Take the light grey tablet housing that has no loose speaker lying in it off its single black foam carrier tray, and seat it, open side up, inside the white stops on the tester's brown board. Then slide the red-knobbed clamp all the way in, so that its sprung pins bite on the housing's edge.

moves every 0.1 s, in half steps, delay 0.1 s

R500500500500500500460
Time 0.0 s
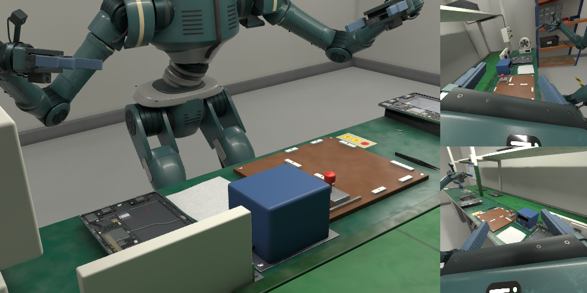C523 R431557496597506478481474405110e382601567 L587554561430509429438541566110e593588655

R500504500498500501460
R500508498495502503460
R501518496490506508460
R501530494484510513460
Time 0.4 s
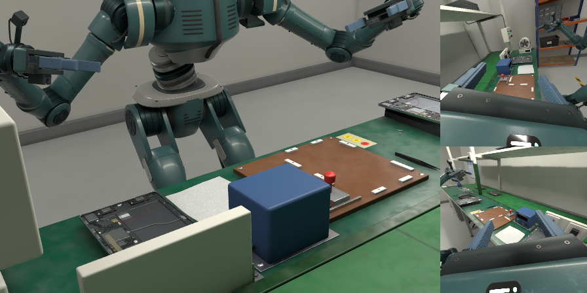C523 R431559496597508476479470407080e383601568 L587554561430509429438541567110e593588655

R502542492479512517460
R502548492477514519460
R502550492474516520460
R502552490472516522466
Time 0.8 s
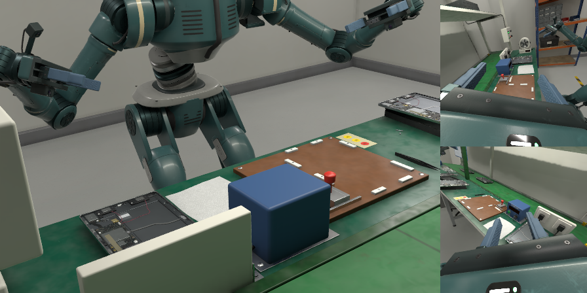C523 R432569494592516464475451416044e386606574 L587554561430509429438541567110e593588655

R502552490472514522500
R502552490474514522500
R502550490474516522500
R502548490474516522500
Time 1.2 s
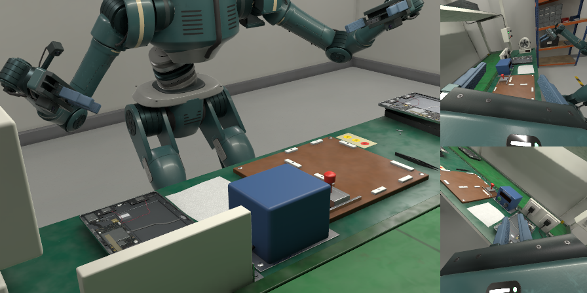C523 R432579492585521451476433430019e389610580 L587554561430509429438541567110e593588655

R501550490474516522500
R501550490472516522500
R500548492472516520500
R502548492474516520500
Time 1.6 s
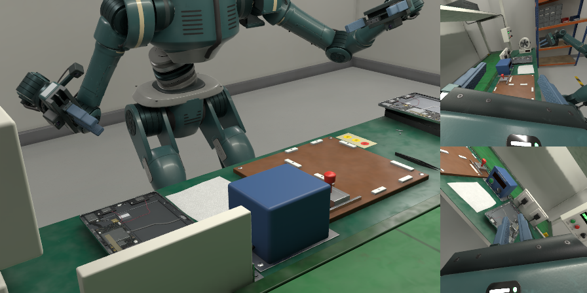C523 R433591490573522435482415451019e399616591 L587554561430509429438541567110e593588655

R500548492474516522500
R501548490474514522500
R500548492474514522500
R500548492474516520500
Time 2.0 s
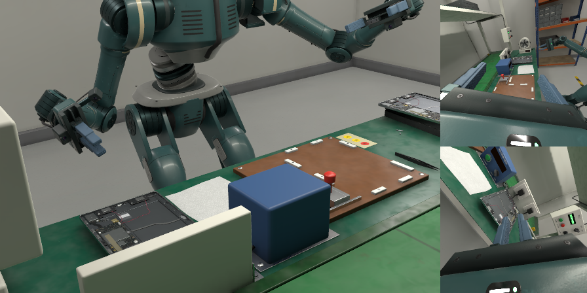C523 R433602488561519423492405470019e408619599 L587554561430509429438541567110e593588655

R502550490472516522500
R503552488472516522500
R507558481480512515500
R513564472489506510500
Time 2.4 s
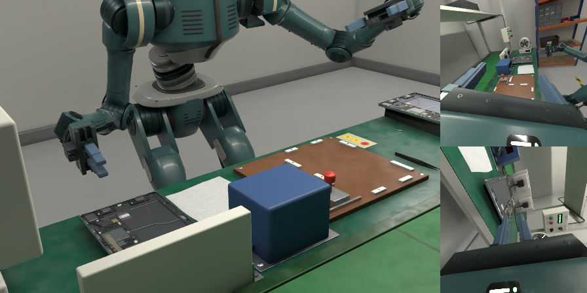C523 R433612486551512415503401488019e417620605 L587554561430509429438541566110e593588655

R515556475
R511538482
R504520491500502500500
hold
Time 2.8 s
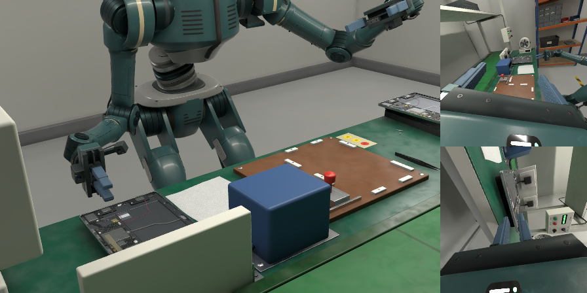C523 R436622481549511413506401491019e423621602 L587554561430509429438541567110e593588655

hold
hold
R500500500
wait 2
R503500495
R507502489
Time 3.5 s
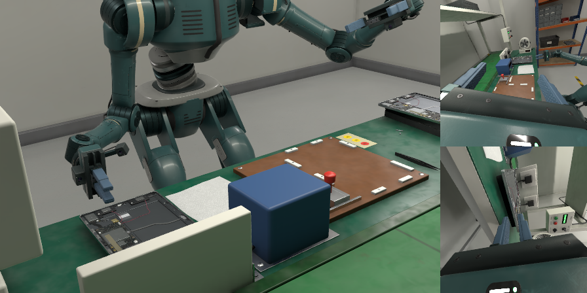C523 R436623481548511413506401491019e423621602 L587554561430509429438541566110e593588655

R511504480
R515504473
R516504469e514506468
R517502467
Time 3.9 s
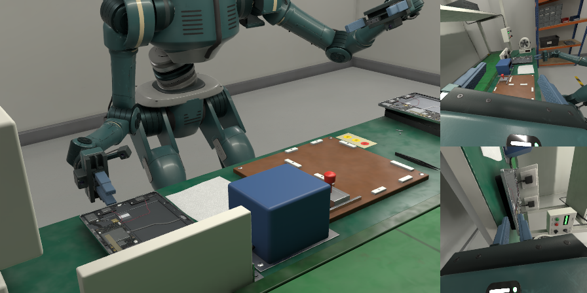C523 R439623476548511413506401491019e424623597 L587554561430509429438541566110e593588655

R518502471
R515500475
R511500480
R507500487498500500500
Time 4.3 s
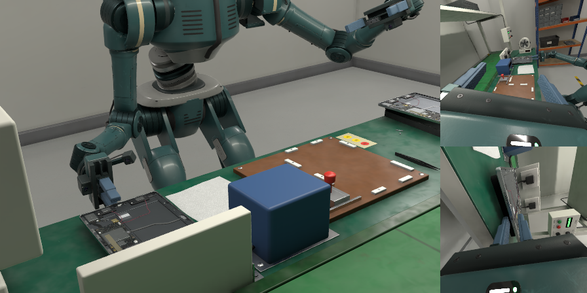C523 R442624470548511413506401491019e426623591 L587554561430509429438541566110e593588655

R505498495493500496500
R500498500489500493500
R498498501491500494500
hold
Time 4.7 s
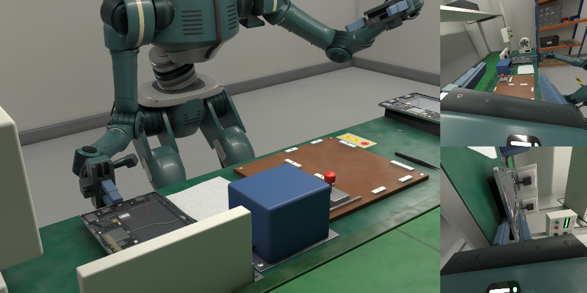C523 R443623469549504413502400496019e428623591 L587554561430509429438541566110e593588655

hold
R500500500500500500481
hold
hold
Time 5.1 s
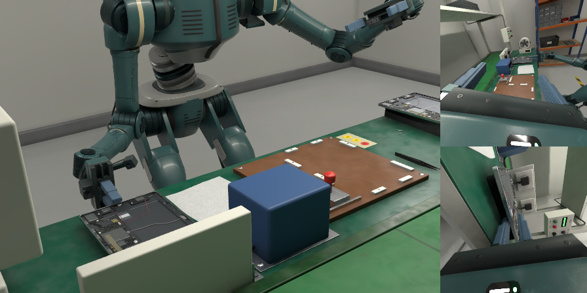C523 R443623469549503413502400497010e428623591 L587554561430509429438541566110e593588655

hold
hold
hold
Re477498502
Re443492506
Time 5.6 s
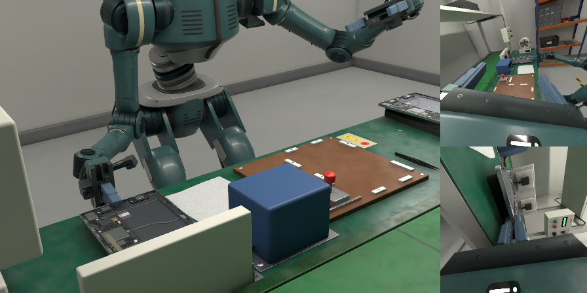C523 R443623469549503413502400497007e426623591 L587554561430509429438541567110e593588655

Re422488505
Re417482502
R501500502e420478496
Re426476492
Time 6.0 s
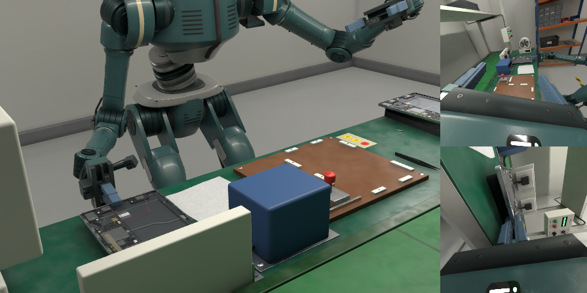C523 R443623468548503412502400497007e409620592 L587554561430509429438541567110e593588655

R501498502e440478491
R499490504
R496476507498498500500
R493458511497498497500
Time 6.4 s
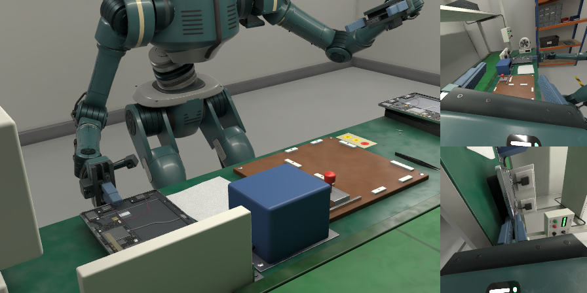C523 R443622469548504413502400497007e399615591 L587554561430509429438541567110e593588655

R495440513495500497500
R501426513493500496500e411444484
R513416514493498496500e376402450
R527412517495498497500e380378427
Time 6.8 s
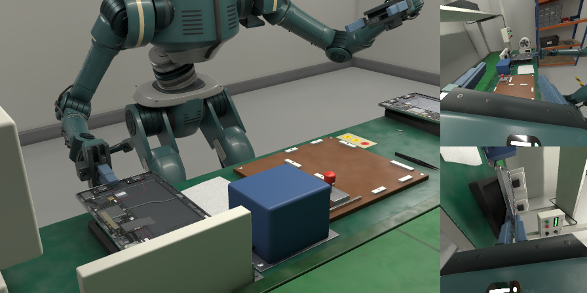C523 R442609472548500412500400500007e378601586 L587554561430509429438541566110e593588655

R546414522e421390422
R569438528497498497500
R586462534
R596482537498498500500
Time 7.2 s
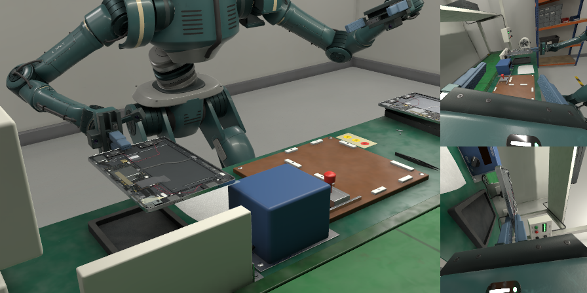C523 R454595478549498413499400501007e368585569 L587554561430509429438541566110e593588655

R601492540
R601498542
R600498544
R600496546
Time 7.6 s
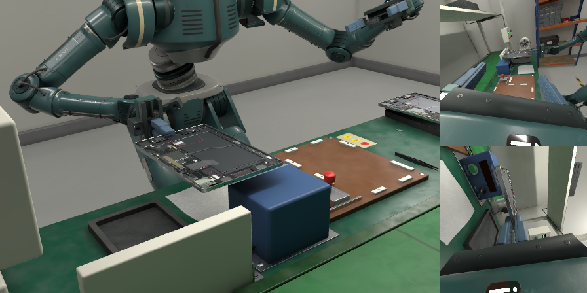C523 R476594486549499413499400501007e380595560 L587554560430509429438541567110e593588655

R599496550
R598498554
R595498557
R594496559496498499500
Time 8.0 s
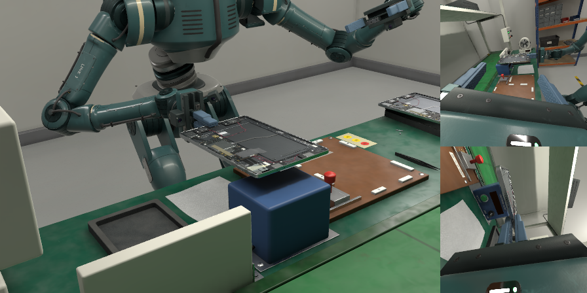C523 R497593497549499413500400501007e400610560 L587554561430509429438541567110e593588655

R594496561
R592498560
R592500562
R590500562
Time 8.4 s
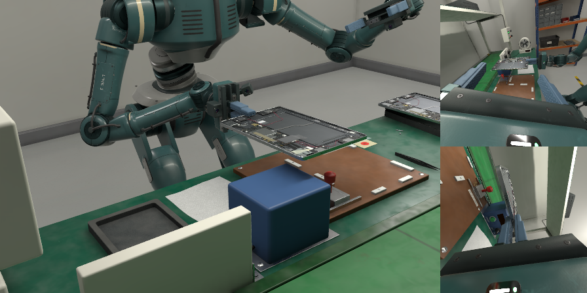C523 R518593511549498413500400502007e422620566 L587554561430509429438541567110e593588655

R585506563
R576518569500500502500
R561532571501500504500e554506532
R541544568e532502514
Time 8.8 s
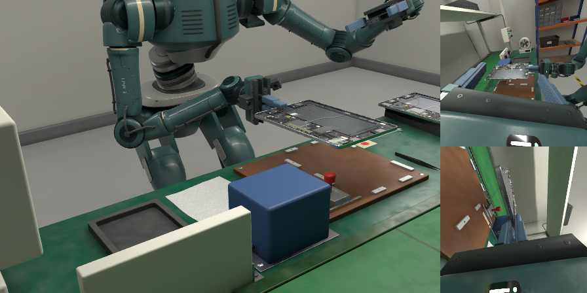C523 R534595523549498413501400502007e436622573 L587554561430509429438541567110e593588655

R525552564501500502500e517498492
R515556562503500505500e513494481
R512556559503500505500e514494485
R508550549501500504500e515496491
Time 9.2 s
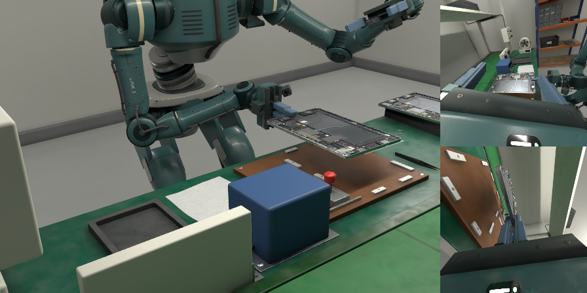C523 R541608540548503413505400500007e442621573 L587554561430509429438541567110e593588655

R506540541e515496491
R505526528500500500500e512498495
R502516515500500500500
R500506506
